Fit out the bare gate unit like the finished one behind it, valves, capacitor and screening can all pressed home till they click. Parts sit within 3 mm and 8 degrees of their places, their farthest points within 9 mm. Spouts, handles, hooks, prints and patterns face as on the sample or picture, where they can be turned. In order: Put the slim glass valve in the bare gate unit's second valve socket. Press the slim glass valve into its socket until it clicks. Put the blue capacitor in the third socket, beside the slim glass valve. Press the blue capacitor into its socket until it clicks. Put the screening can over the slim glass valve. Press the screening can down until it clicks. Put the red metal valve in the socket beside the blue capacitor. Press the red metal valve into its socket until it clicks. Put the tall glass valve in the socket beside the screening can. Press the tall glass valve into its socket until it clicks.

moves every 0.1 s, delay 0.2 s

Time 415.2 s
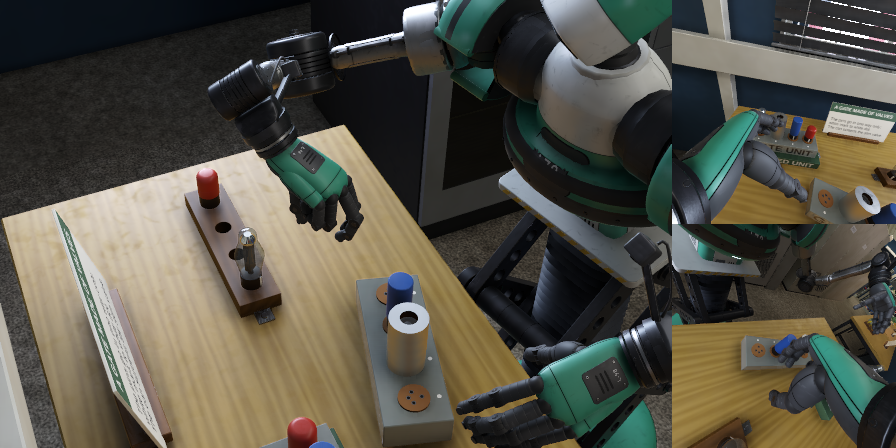C544 R494727484500600499591499459045t515517624i524577626m506577625r490540566l479540560e487717561 L541708400443568547570510571096t515512623i521394624m504394625r487393622l472396602e632748413

R455506553500489500500e504479532
R455515553501489500500e505485526
R456522552501489500500e505488521
R457526550501490500500e504489516
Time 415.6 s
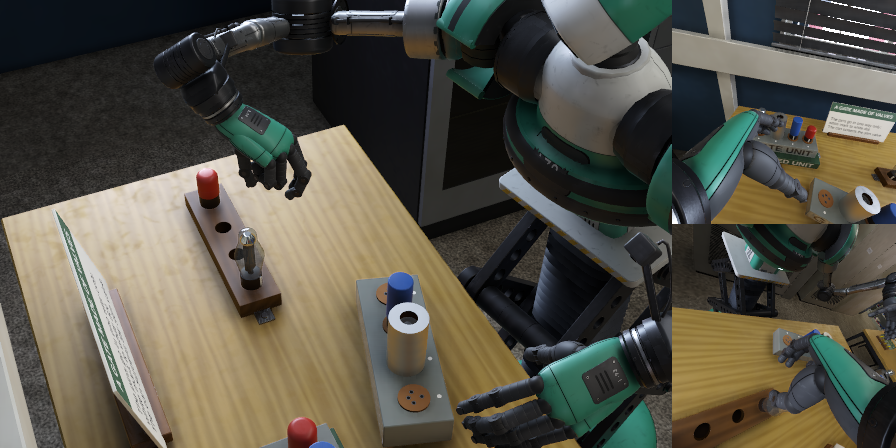C544 R475729506500600498596499473045t515517624i524577626m506577625r490540566l479540560e488707577 L541708400443568547570510571096t515512623i521394624m504394625r487393622l472396602e632748413

R458527548501490500500e503486511
R463524543501491500500e502484506
R470519535501493501500e500484502
R479513525501495501500e500487500
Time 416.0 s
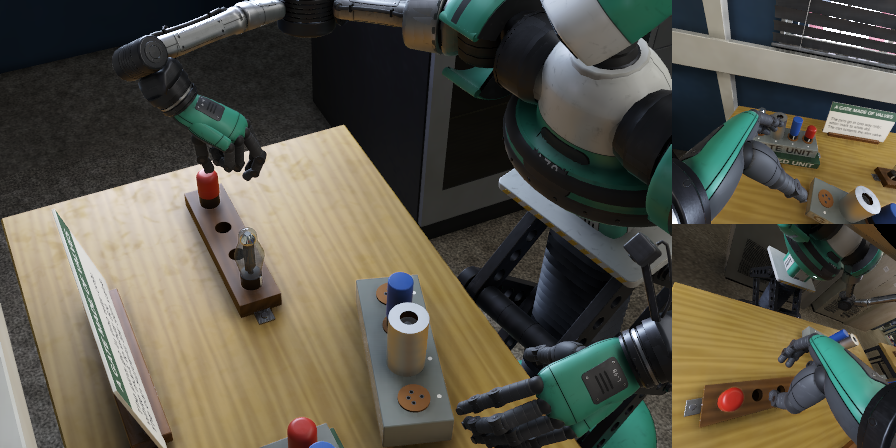C544 R458740526501600499599499486045t515517624i524577626m506577625r490540566l479540560e490702584 L541708400443568547570510571096t515512623i521394624m504394625r487393622l472396602e632748413

R486508516501497501500e499492498
R493503507e500495498
R497501503
hold
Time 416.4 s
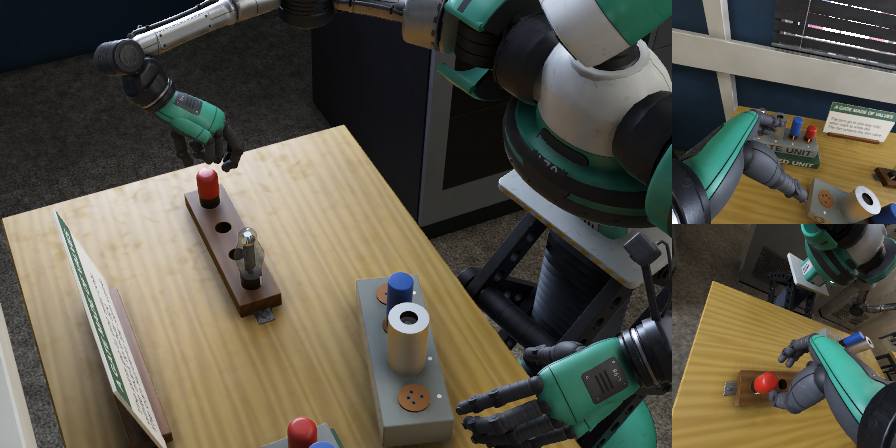C544 R450745535501600500600499493045t515517624i524577626m506577625r490540566l479540560e490697584 L541708400443568547570510571096t515512623i521394624m504394625r487393622l472396602e632748413

R500501500
hold
hold
hold
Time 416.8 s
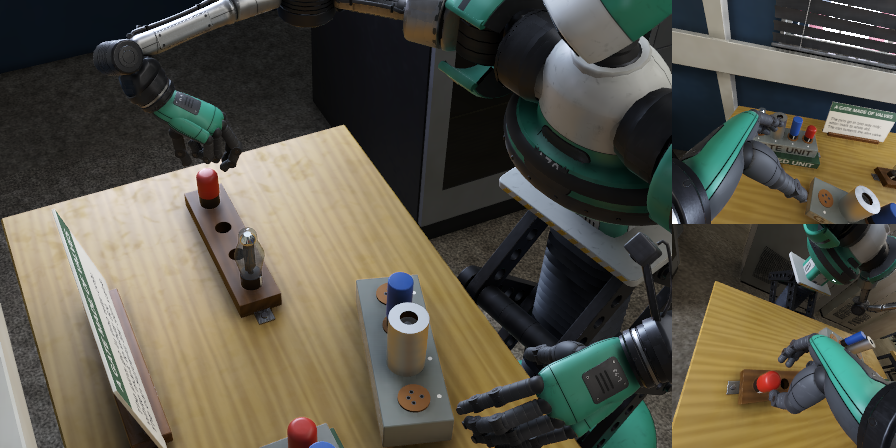C544 R450745536500600500600500493045t515517624i524577626m506577625r490540566l479540560e490697584 L541708400443568547570510571096t515512623i521394624m504394625r487393622l472396602e632747414

hold
R501502500
R500506499500499500500
R500512499
R500517499
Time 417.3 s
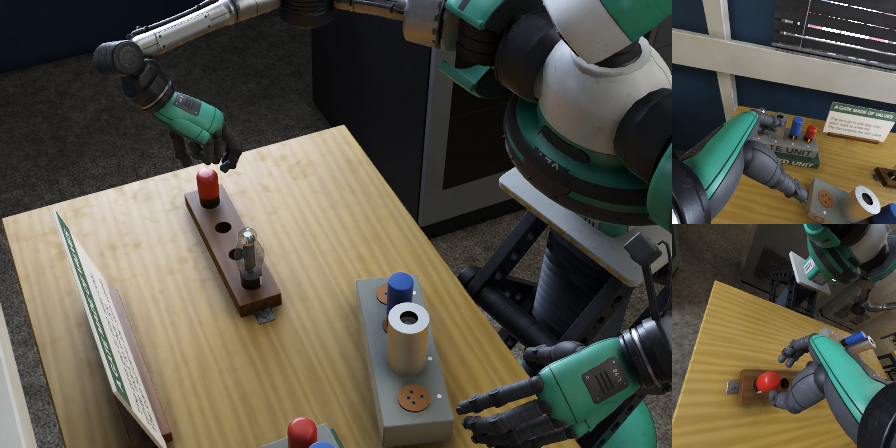C544 R450746536500600500600500493045t515517624i524577626m506577625r490540566l479540560e490697584 L541708400443568547570510571096t515512623i521394624m504394625r487393622l472396602e632747414

R500518500
R500516500t500502500i500496499m500498500
R500511500t500504500i500494499m500496500
R500507500t500504500i500495500m500496500
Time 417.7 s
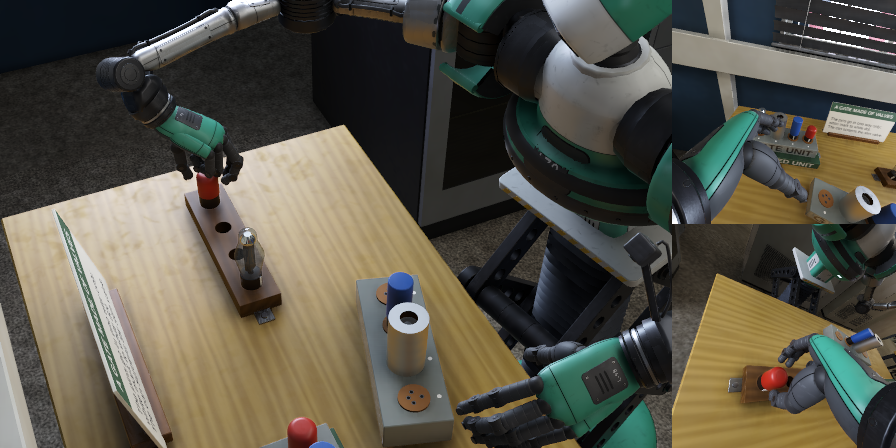C544 R450752535500600500600500493045t515517624i524577626m506577625r490540566l479540560e490699583 L541708400443568547570510571096t515512623i521394624m504394625r487393622l472396602e632747414

Rt500504500i500496500m500496500
Rt500504500i500496500m500496500
Rt500504500i500496500m500496500
Rt500504500i500496500m500496500
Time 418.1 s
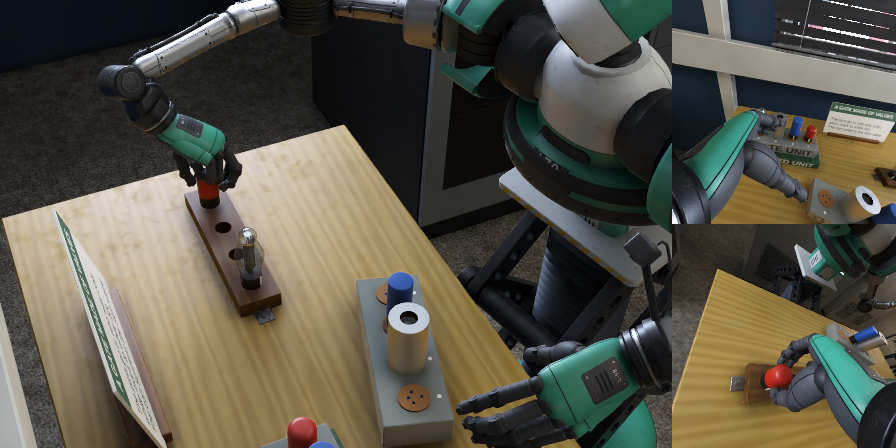C544 R450755535500600500600500494034t515522624i524569625m506571625r490540566l479540560e489700583 L541708400443568547570510571096t515512623i521394624m504394625r487393622l472396602e632747414

Rt500499500i500501500m500496500
Rm500496500
Rm500499500
Rt500509499i500496500m500499500r500500499l500500499
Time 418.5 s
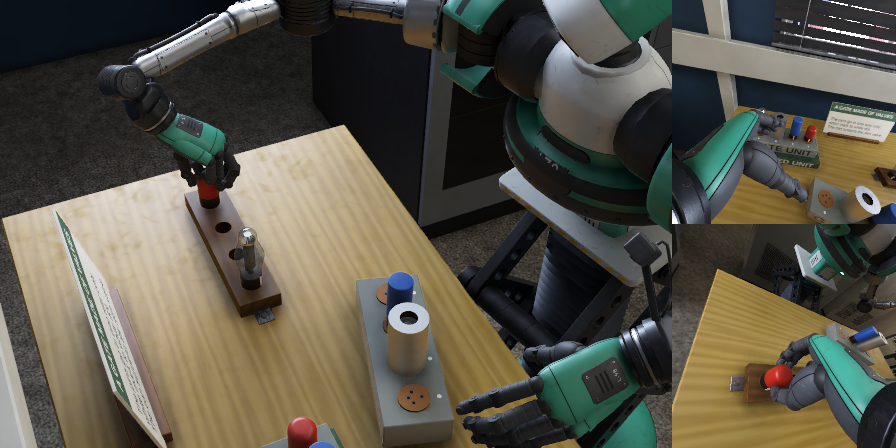C544 R450755535500600500600500494031t515522625i524569625m506568625r490540566l479540560e489700583 L541708400443568547570510571096t515512623i521394624m504394625r487393622l472396602e632747414

Rt501515497i499493499m500497499r500500497l500500497
Rt500509499i500495500m500497499
Rt501509498i499495499m500495498r500500497
R500499500t501511497i499493498m500494497r500500497l501501498
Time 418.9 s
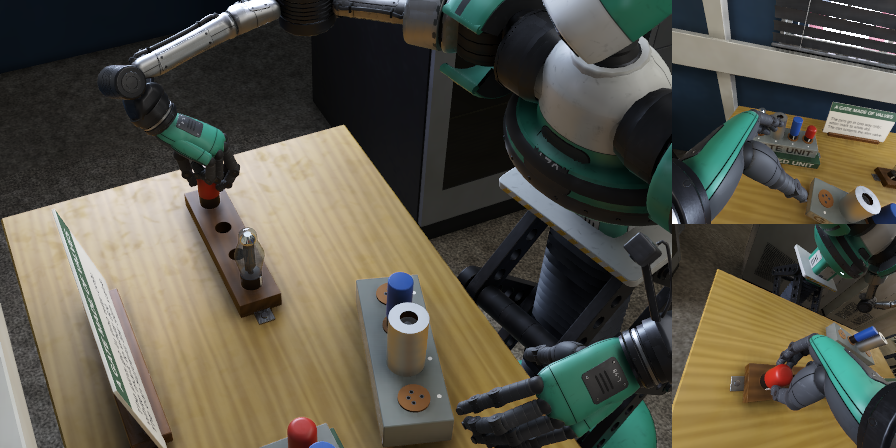C544 R450755535500600500600500494028t515525624i524568626m506567625r490540564l479540557e489700583 L541708400443568547570510571096t515512623i521394624m504394625r487393622l472396602e632747414

R500498500r500500497l501501498
R500496500t501513497i499493498m499493498r500500497l501501498
R501492500t501514497r500500497l500500498
R501482499499501500500l500500498
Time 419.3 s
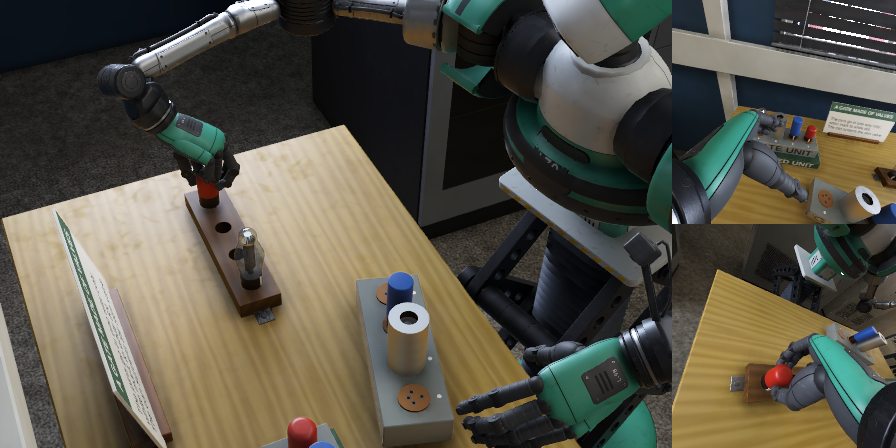C544 R450754535500600500600500494028t515524624i524567625m506566624r490540561l479541555e489700583 L541708400443568547570510571096t515512623i521394624m504394625r487393622l472396602e632747414

R501471498499502500500t501515497i499493498r500501497l500500498
R503466494500506500500l500500498
R507467489500512500500l500501498e501488504
R511473482500519500500t501516496i499492498m500493497r499501499
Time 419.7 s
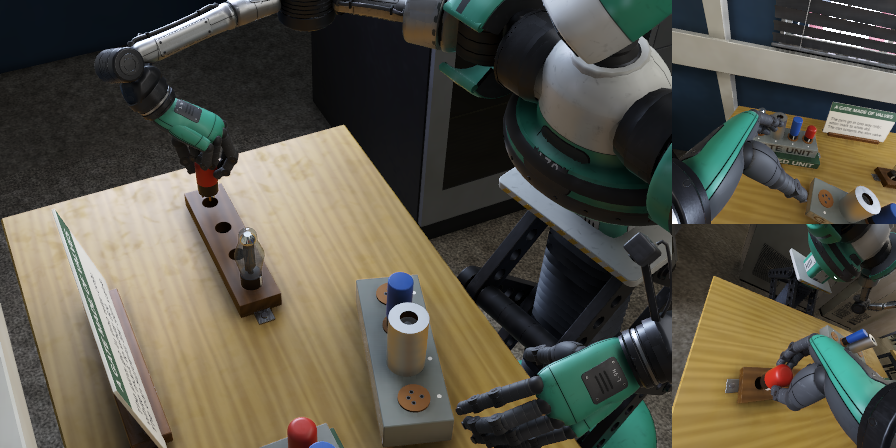C544 R450744534500600499599500490027t515524624i524567625m506566625r491541557l479541552e490697584 L541708400443568547570510571096t515512623i521394624m504394625r487393622l472396602e632747414

R513480478500523500500t501518496i499491498m500492497l500501499
R515489476500526499500r499501499
R516495476500527499500r500502499
R518499477500528500500
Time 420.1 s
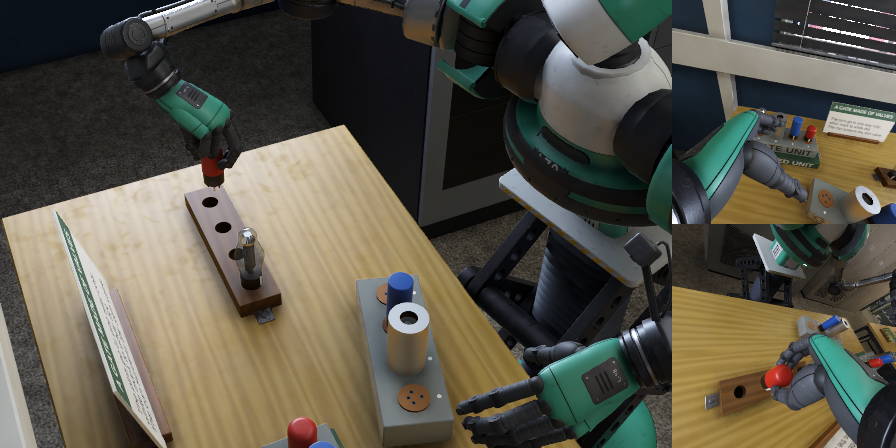C544 R455736526500600500592500460027t515525624i524567625m506566625r490541556l478542551e491695587 L541708400443568547570510571096t515512623i521394624m504394625r487393622l472396602e632747414

R518500478499528500500
R519500479499528500500
R519500479499527500500
R519501480499527500500
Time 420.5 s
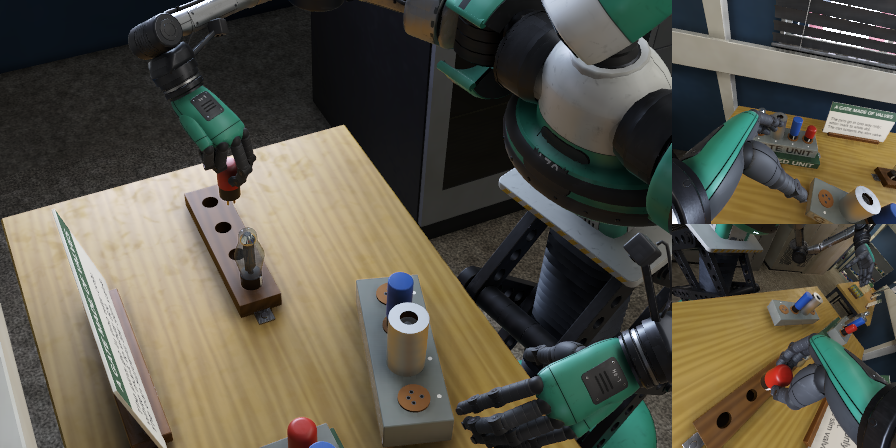C544 R461735517500600500573500432027t515525625i524567625m506566625r490543556l478542551e494696593 L541708400443568547570510571096t515512623i521394624m504394625r487393622l472396602e632747413

R520501480499528500500
R521500481500528500500
R521500482500528500500
R521499482499528500500
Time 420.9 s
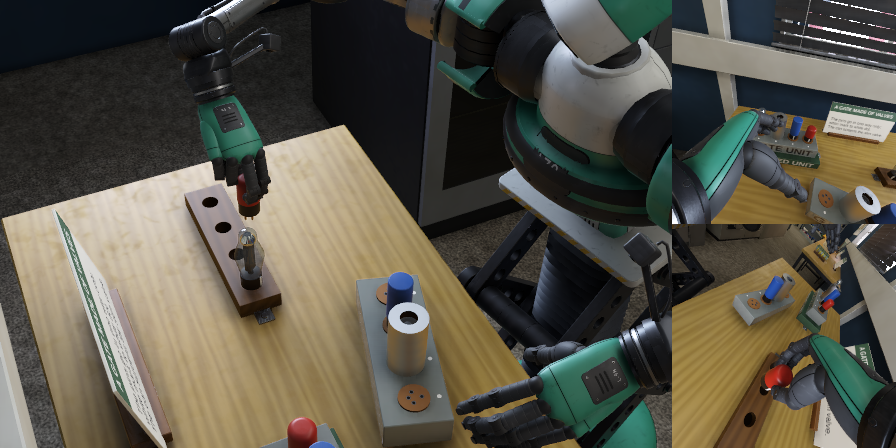C544 R471735508500600500537500407027t515525625i524567625m506566625r490543556l478542551e500696601 L541708400443568547570510571096t515512623i521394624m504394625r487393622l472396602e632747414

R521500483500528500500
R522500483500527500500
R522500483500527500500
R522499483500528500500e497494498
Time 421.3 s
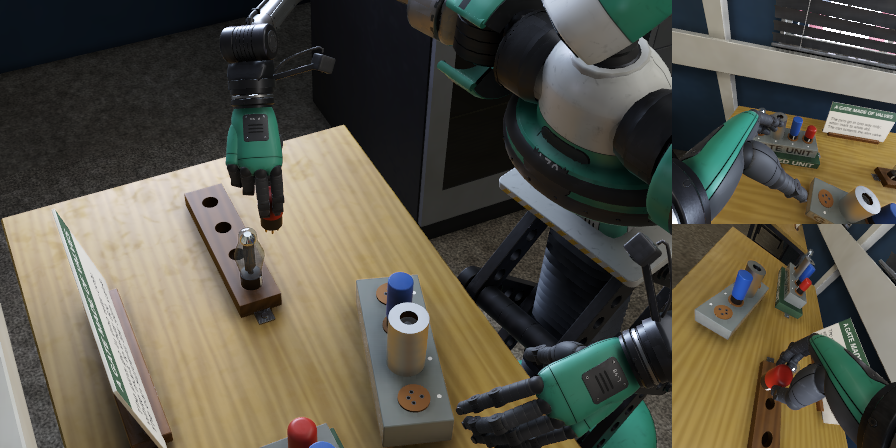C544 R479736501500600501499501400027t515525625i524567625m506566625r490543556l478542551e502696605 L541708400443568547570510571096t515512623i521394624m504394625r487393622l472396602e632747414

R522499483500528500500
R523499483499528500500
R523500484499528500500
R523499484500528500500
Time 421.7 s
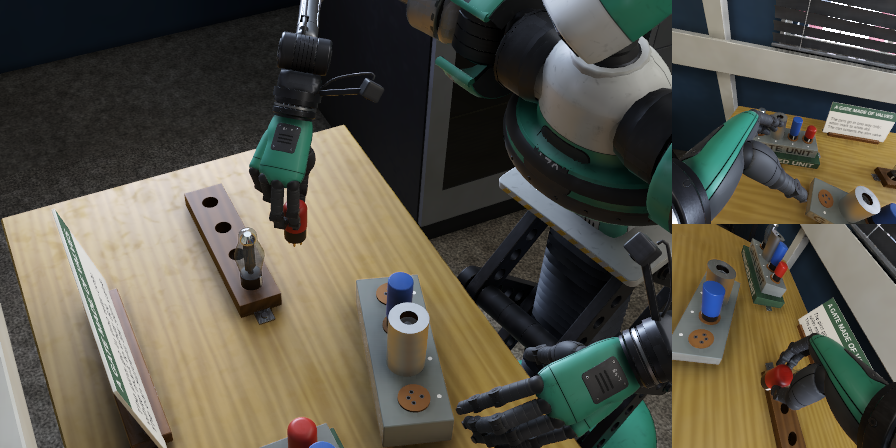C544 R487735495500600501466501406027t515525625i524567625m506566625r490543556l478542551e501695603 L541708400443568547570510571096t515512623i521394624m504394625r487393622l472396602e632747414

R523499485500528500500e481487465
R524499485500528500500
R525499486500528500500
R526501487500528500500
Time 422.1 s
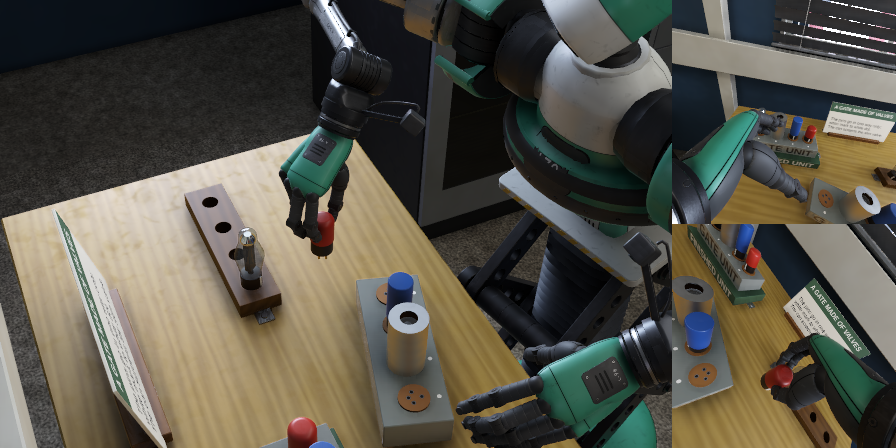C544 R498736488500600501429501430027t515525625i524567625m506566625r490543556l478542551e492690589 L541708400443568547570510571096t515512623i521394624m504394625r487393622l472396602e632748414

R526504488499528500500
R527506489500528500500
R527508490500527500500e497485440
R526508491500525500500e504477444
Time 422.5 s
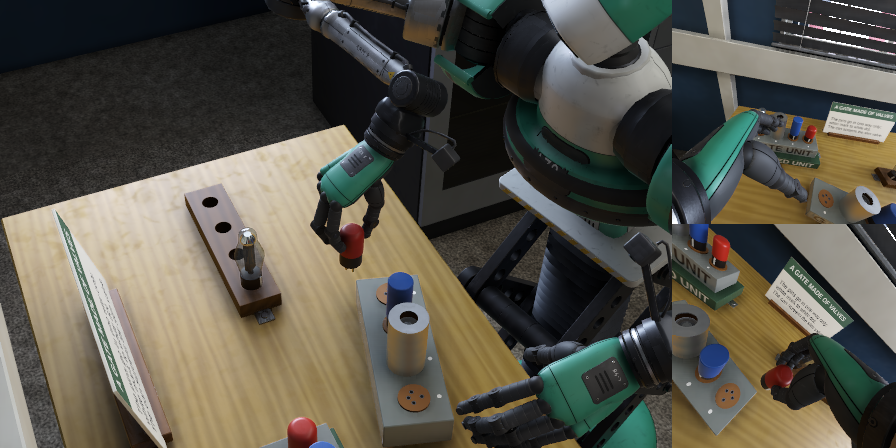C544 R509737483501600500407501462027t515525625i524567625m506566625r490543556l478542551e486686566 L541708400443568547570510571096t515512623i521394624m504394625r487393622l472396602e632747413

R523508493500522500500e510473453
R519507495500518499500e512476463
R514506497500514499500e512479473
R509505498500508499500e508487484
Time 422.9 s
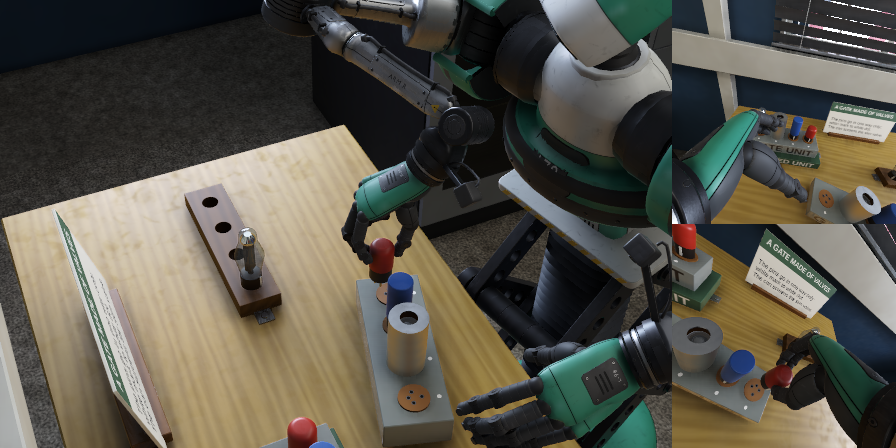C544 R517740480500600501400500490027t515525625i524567625m506566625r490543556l478542551e488679549 L541708400443568547570510571096t515512623i521394624m504394625r487393622l472396602e632748413

R504502499500504500500e506491491
Re504492497
R500500500
Re502494501
